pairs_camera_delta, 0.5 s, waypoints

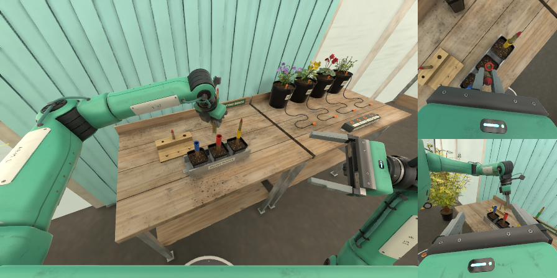R 258 43 347, -94 -19 30, 30 -88 38, 110. L 28 -66 596, 24 42 87, 81 42 -42, 17. Camera 623, 0 -72 -69

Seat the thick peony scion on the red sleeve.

R: rotation rx=+0.0 ry=+0.1 rz=+0.0 | L: position x=+5 y=+4 z=-2 rotation rx=-0.1 ry=+0.3 rz=+0.3 grip=-4
